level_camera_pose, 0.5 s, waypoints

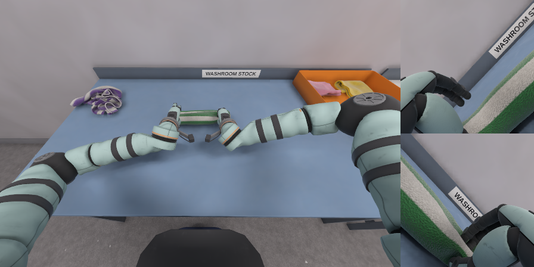R 89 450 425, -1 85 53, -1 -53 85, 18, tips 13 24 105, 17 54 105, 4 54 105. L -94 421 404, 0 85 53, 0 53 -85, 61, tips 13 -3 105, 18 -76 105, 3 -76 105. Base. Head 0 40. Camera 1278, 0 80 60, 100 0 0
R522613356499585553499447585018t500500500i500500500m500500500 L477605351500585553500553415061t500500500i500500500m500500500 B500500500 E500500

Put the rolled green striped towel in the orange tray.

R522613356499585552499448585014t500502500i500499500m500499500 L476612353500585553500553415061m500501501
